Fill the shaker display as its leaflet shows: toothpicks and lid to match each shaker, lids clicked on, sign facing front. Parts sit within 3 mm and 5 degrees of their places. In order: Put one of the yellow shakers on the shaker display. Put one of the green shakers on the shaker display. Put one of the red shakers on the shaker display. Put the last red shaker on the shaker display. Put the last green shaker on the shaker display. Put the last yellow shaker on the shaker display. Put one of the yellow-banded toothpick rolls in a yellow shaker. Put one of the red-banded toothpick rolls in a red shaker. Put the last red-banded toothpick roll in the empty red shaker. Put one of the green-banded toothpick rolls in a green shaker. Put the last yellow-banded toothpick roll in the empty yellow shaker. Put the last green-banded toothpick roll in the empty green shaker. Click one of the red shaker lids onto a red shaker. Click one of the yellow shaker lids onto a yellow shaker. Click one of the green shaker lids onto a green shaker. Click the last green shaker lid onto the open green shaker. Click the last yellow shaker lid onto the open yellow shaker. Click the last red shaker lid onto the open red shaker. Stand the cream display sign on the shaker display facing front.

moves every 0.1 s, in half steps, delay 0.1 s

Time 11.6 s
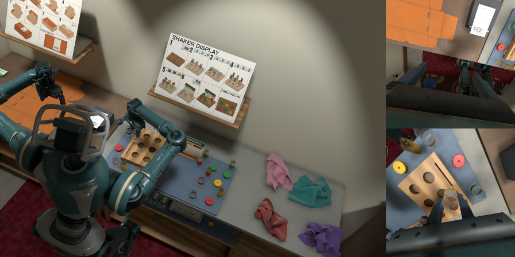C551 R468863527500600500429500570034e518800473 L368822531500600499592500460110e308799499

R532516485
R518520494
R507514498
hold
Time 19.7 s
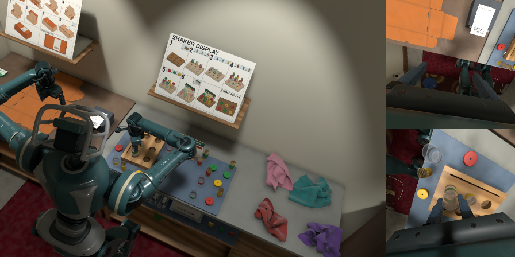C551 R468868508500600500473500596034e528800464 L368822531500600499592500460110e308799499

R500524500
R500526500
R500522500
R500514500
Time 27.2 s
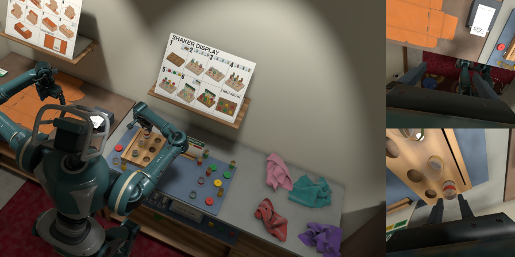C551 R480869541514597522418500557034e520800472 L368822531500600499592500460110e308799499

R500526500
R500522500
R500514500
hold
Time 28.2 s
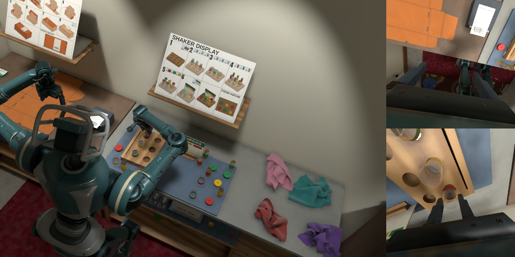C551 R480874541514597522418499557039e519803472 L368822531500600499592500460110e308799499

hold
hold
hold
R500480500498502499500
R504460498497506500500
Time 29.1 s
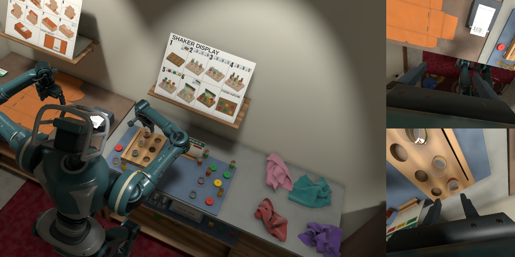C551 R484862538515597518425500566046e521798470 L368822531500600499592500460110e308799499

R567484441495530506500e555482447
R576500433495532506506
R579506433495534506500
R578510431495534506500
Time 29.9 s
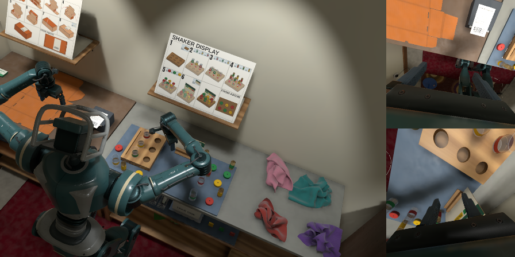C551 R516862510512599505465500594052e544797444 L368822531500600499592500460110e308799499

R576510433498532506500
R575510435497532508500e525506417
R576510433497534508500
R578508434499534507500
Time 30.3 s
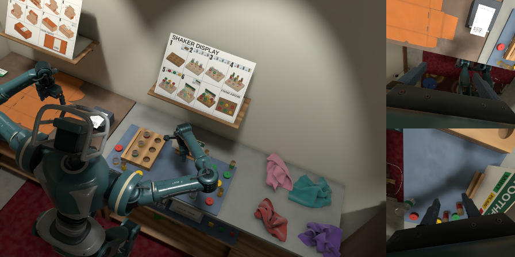C551 R532864495507600501489500599052e551799425 L368821531500600499592500460110e308799499

R578510434499532507500
R574508436501532506500
R566510443499528504500
R556512452499524504500
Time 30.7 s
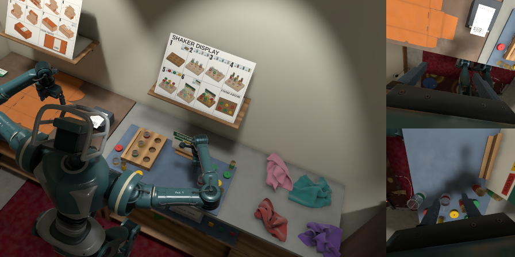C551 R549866481502600500514500599052e553802408 L368822531500600499592500460110e308799499

R540512466500516503500
R525512479500510503500
R510508490
R502504497500502500500
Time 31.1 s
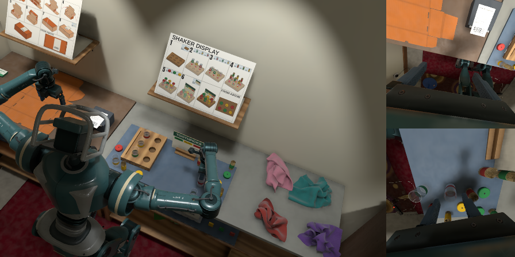C551 R556868475499600500525500597052e553804400 L368822530500600499592500460110e308799499

R500500500
hold
R502502501
R502514501
R503528500
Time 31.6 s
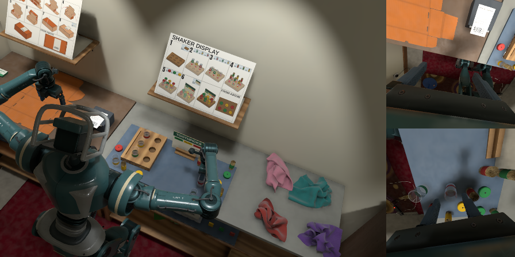C551 R557868475500600500525500597052e553804400 L368822531500600499592500460110e308799499

R503538500
R503542500
R500532500
R500518500
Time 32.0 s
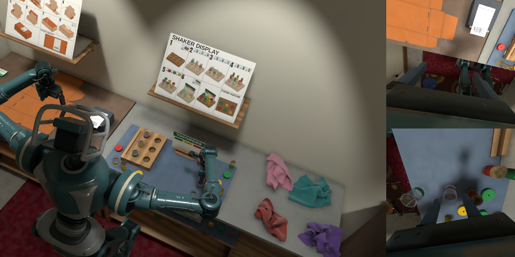C551 R557876475500600500525500597052e553806401 L368822531500600499592500460110e308799499

hold
hold
R500500500500500500476
hold
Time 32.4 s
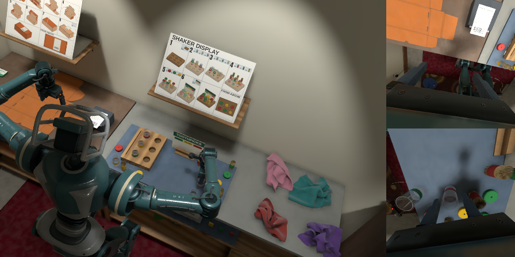C551 R557878475500600500525500597052e553806401 L368822531500600499592500460110e308799499

hold
hold
hold
hold
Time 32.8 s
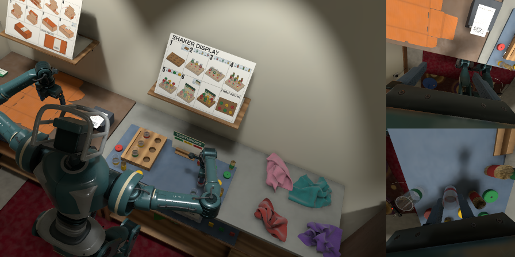C551 R557878475500600500525500597034e553806401 L368822531500600499592500460110e308799499

R500500500500500500492
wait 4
R497486500
R492474504
R477472510
R459480513e500488513
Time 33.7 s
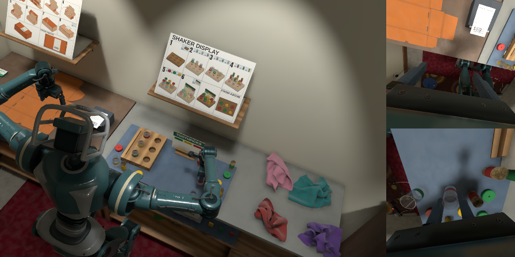C551 R556875475500600500525500597034e553806401 L368822530500600499592500460110e308799499

R439482523e501486521
R424482529e501488534
R413482533e501492544
R409484535e499490553
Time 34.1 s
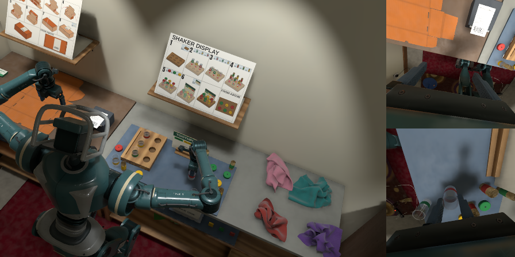C551 R542871480500600500525500597034e553804405 L368822531500600499592500460110e308799499

R406486535e497486559
R406484535500500500500
R406484535
R406484535
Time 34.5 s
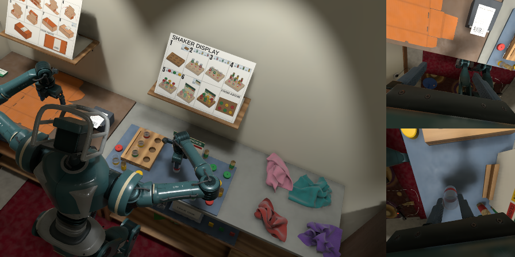C551 R524868487500600500525500597034e552801418 L368822531500600499592500460110e308799499

R404484534
R406484535e473482578
R407488536e466480581
R411490534
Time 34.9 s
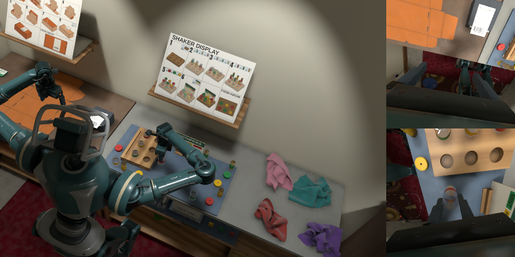C551 R501864495500600500525500597034e548798434 L368822530499600499592500460110e308799499

R424496529
R437504521
R459514516
R478518508
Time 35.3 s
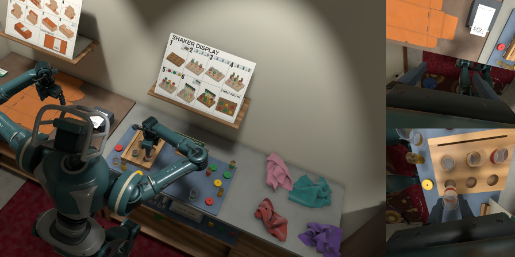C551 R485864501500600500525500597034e541796449 L368822531500600499592500460110e308799499

R493514502
R497504500
hold
hold
R502506501
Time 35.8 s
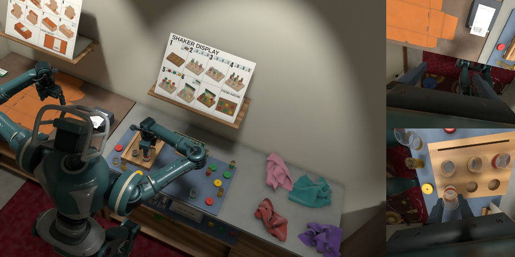C551 R484866502500600500525500597034e539797452 L368822531500600499592500460110e308799499

R502512501
R500518500
R500520500
R500524500
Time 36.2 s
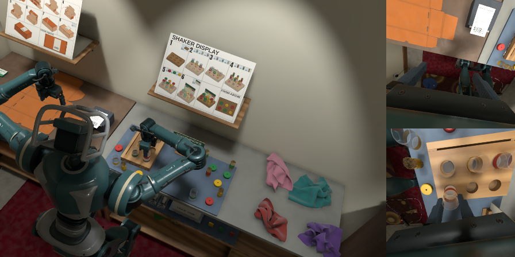C551 R484868502500600500525500597034e539799452 L368822531500600499592500460110e308799499

R500526500
R500522500
R500514500
R500506500
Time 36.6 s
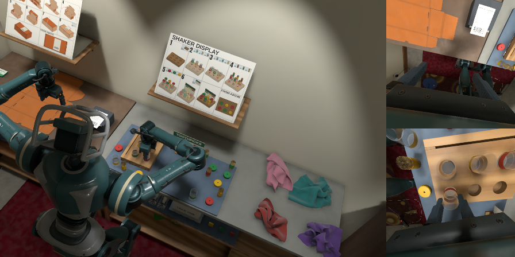C551 R484874502500600500525500597034e539801453 L368822531500600499592500460110e308799499

R500502500
hold
hold
R500502500500500500514
R500502500500500500512
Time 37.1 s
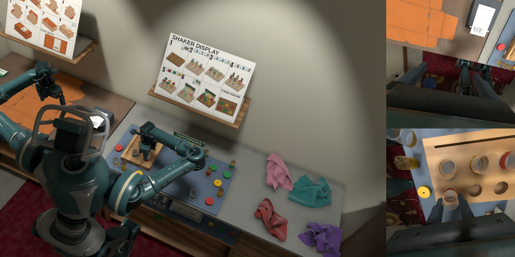C551 R484874502500600500525500597034e539802453 L368822531500600499592500460110e308799499

hold
hold
hold
hold
R501480498
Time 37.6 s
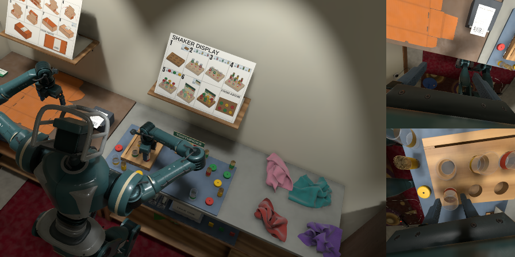C551 R484875502500600500525500597046e539802453 L368822531500600499592500460110e308799499

R505462497500504500500
R516454490500508500500
R529458477500510500500
R548466462500514500500
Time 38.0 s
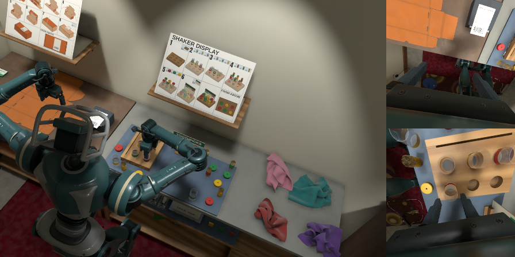C551 R486867500500600500529500596046e540799450 L368822531500600499592500460110e308799499

R564478449500516500506e537490425
R574492442498516499500e538496413
R577502439498518499500e535504405
R578506437500518500500e529512396
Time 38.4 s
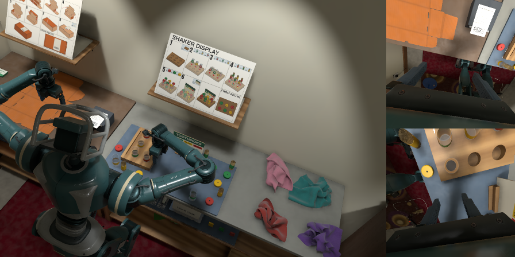C551 R500863489500600500540500592052e548797435 L368822530500600499592500460110e308799499

R580506438500518500500
R580504438498518499500
R580506438498518499500
R578506437500518500500
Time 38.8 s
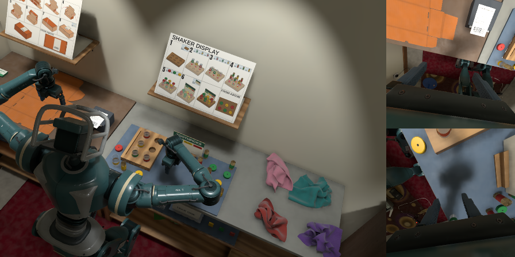C551 R517864476500600500552500585052e553800412 L368822531500600499592500460110e308799499

R578506437500518500500
R579506440498518499500
R577506441498518499500
R568508447500516500500
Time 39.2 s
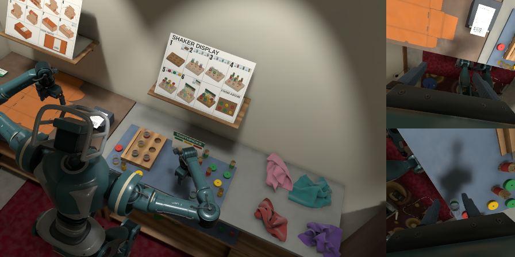C551 R534865462500600500563500578052e551805391 L368822531500600499592500460110e308799499

R556510455500514500500
R541510468498510499500
R526510480
R513508490500502500500
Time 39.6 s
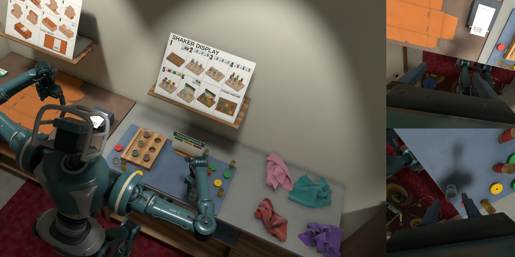C551 R545867454500600500570500572052e547808379 L368822531500600499592500460110e308799499

R504504498
hold
hold
R500514500
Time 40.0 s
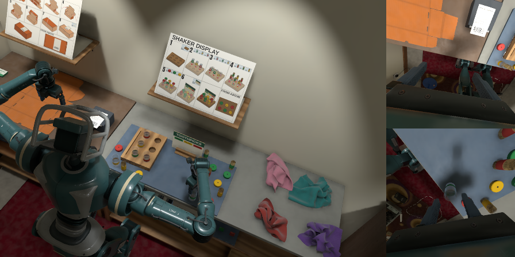C551 R546868453500600500570500571052e547809377 L368822531500600499592500460110e308799499

R500528500
R500540500
R500544500
R500532500
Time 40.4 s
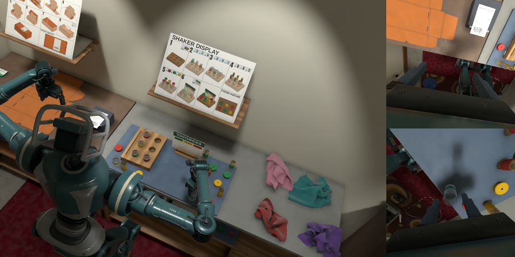C551 R546875453500600500570500571052e547809378 L368822531500600499592500460110e308799499

R500516500
R500506500
hold
hold
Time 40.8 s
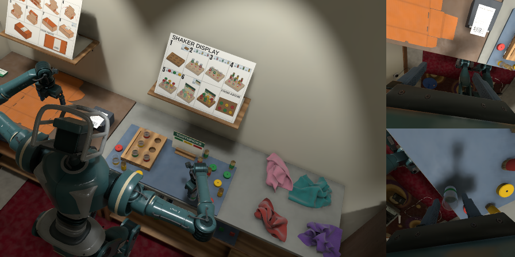C551 R546878453500600500570500572052e547809379 L368822531500600499592500460110e308799499

R500500500500500500476
hold
hold
hold
hold
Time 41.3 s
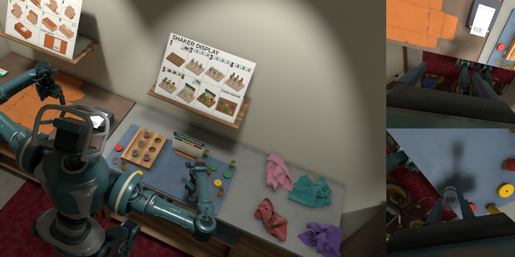C551 R546878453500600500570500572037e547809379 L368822531500600499592500460110e308799499

hold
hold
R500500500500500500490
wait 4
R498486503
R494474508
R481472521
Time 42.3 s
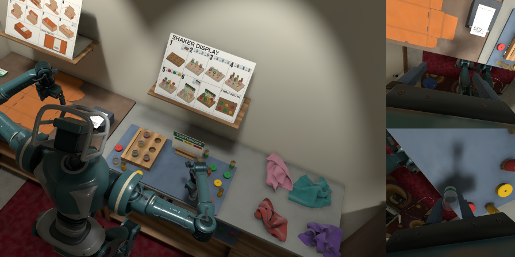C551 R546876453500600500570500571035e547809379 L368822531500600499592500460110e308799499

R467478538
R451482558
R440482570e522476584 Le500502500
R433484577
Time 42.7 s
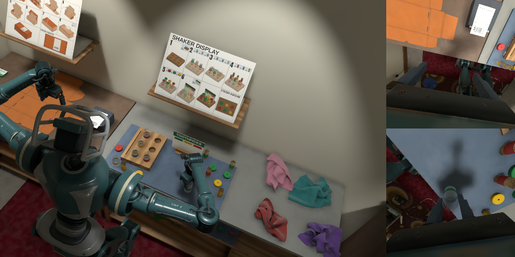C551 R538872463500600500570500572035e550807387 L368822530500600499592500460110e308799499

R432484582
R428486581
R430484582
R430484582e486478611
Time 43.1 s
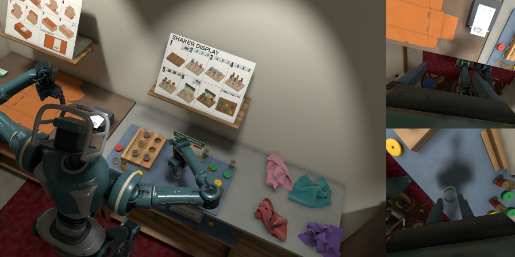C551 R523868480500600500570500571035e553802409 L368822531499600499592500460110e308799499

R430484582e478478608
R430484582e469480606
R430486582
R431486580
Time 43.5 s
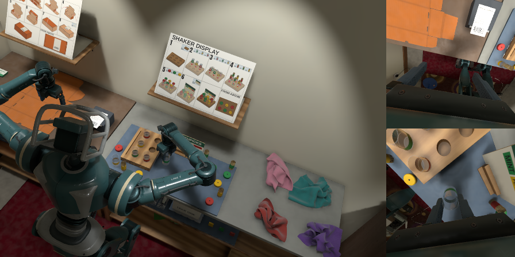C551 R507865498500600500570500571035e549798433 L368822531499600499592500460110e308800499

R432488579500500500500
R440496570
R451504558
R469514539
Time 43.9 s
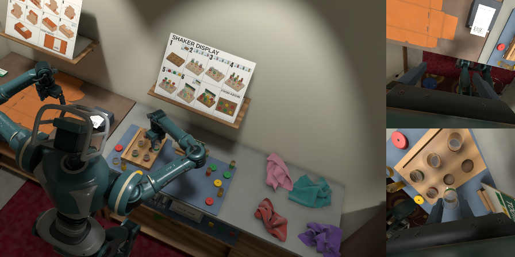C551 R494863514500600499570500571035e539796452 L367822531499600499592500460110e308800499

R484518520
R494514508
hold
hold
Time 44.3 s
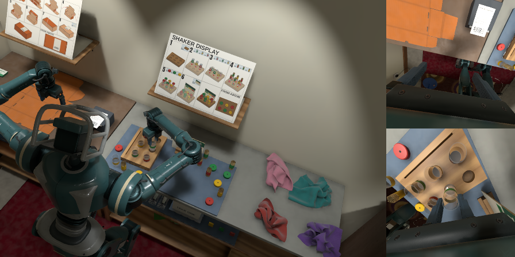C551 R490866518500600500570500571035e534798458 L368822531500600499592500460110e308800499

R501500498
R501502498
R498506499
R498512499
R497518500
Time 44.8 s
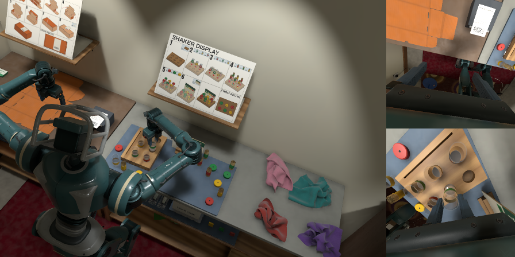C551 R490867518500600500570500571035e534798458 L368822531500600499592500460110e308800499

R500520500
R500524500
R500526500
R500522500
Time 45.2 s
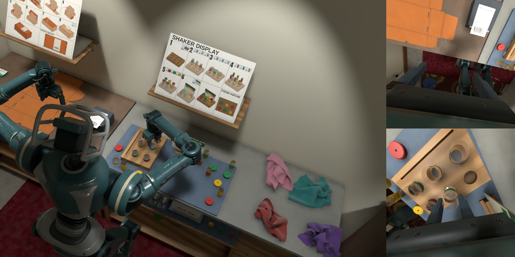C551 R490871518500600500570500571035e534801459 L368822531500600499592500460110e308800499

R500514500e498502503
R500506500e499498502
R500502500e500498500
Re499500502
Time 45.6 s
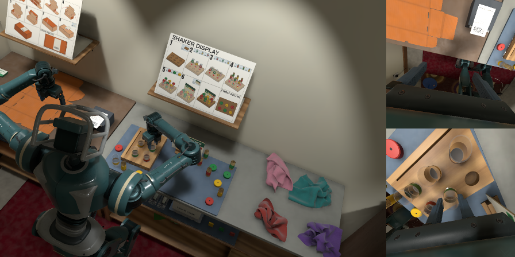C551 R490874518500600500570500571035e534802459 L368821531500600499592500460110e308799499

hold
R500502500500500500514
R500502500500500500511
hold
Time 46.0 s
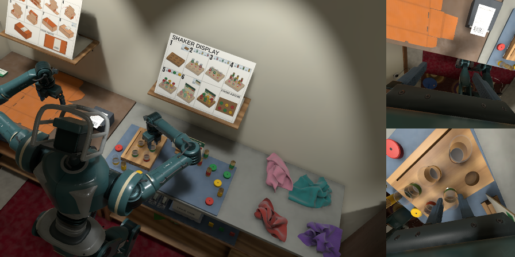C551 R490874518500600500570500571037e534801459 L368822530500600499592500460110e308800499

hold
hold
hold
hold
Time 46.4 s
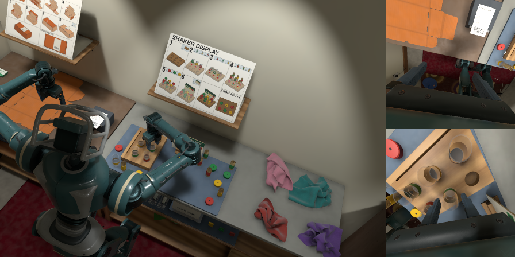C551 R490875518500600500570500571049e534802459 L368822531500600499592500460110e308800499

hold
hold
R500482500500498500500
R497462498498496499500
R489448494495494496500
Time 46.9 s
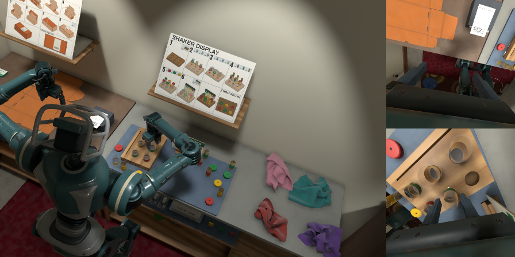C551 R490873518500600500570500572046e534801459 L368822531500600499592500460110e308800499

R477446490495490493500
R459456480493488492500
R443470472493486492506
R428486466493486492500
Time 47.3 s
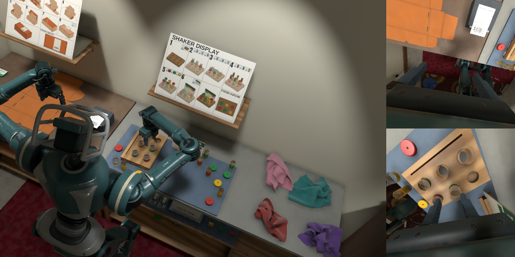C551 R485863515504600497565500576046e531795461 L368822531500600499592500460110e308800499

R419500461492484491500
R413510459492484488500
R414514460493484489500e435490546
R416514458493484489500
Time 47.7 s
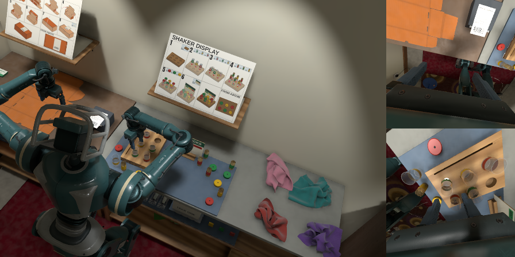C551 R468862508512599492555500583052e522793469 L368822531499600499592500460110e308800499

R419514461493484489500
R428514466493486492500
R440514473495488493500
R459514480498492496500
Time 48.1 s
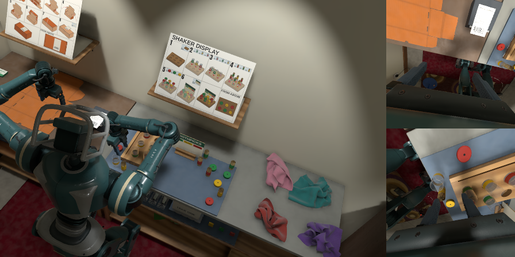C551 R451865499521597489545500589052e507792477 L367822531500600499592500460110e308800499

R473514486500494497500
R487510494
hold
hold
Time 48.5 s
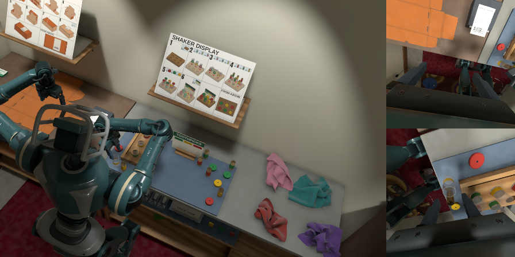C551 R444867496524597490541500591052e501794480 L368822531500600499592500460110e308800499

hold
R501514498
R501530498
R501540498
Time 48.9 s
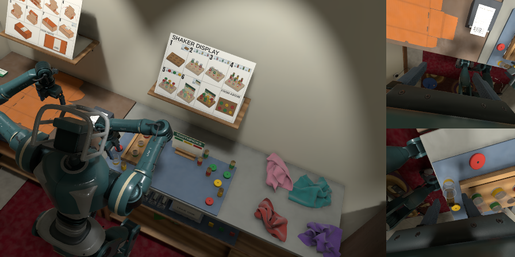C551 R444870496523597489541500591052e501794480 L368822531500600499592500460110e308800499

R500542500
R500532500
R500518500
hold
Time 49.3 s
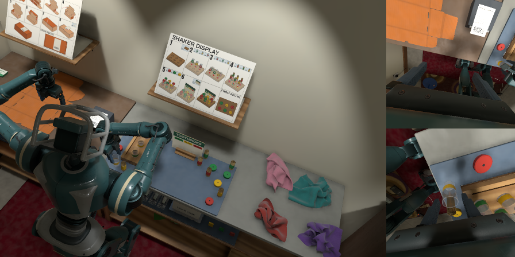C551 R444877496524597489541500591052e500799481 L368822531500600499592500460110e308800499

R500502500
R500500500500500500476
hold
hold
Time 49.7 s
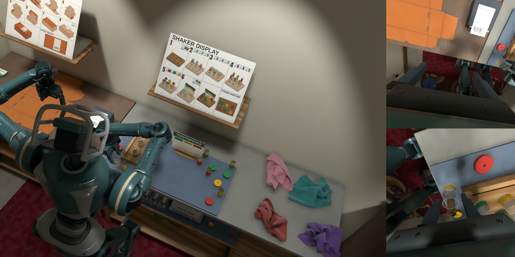C551 R444878496524597489541500591045e500799481 L368822531500600499592500460110e308800499

hold
hold
hold
hold
R500500500500500500490
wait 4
R500482500500496500500
R502460501500492500500
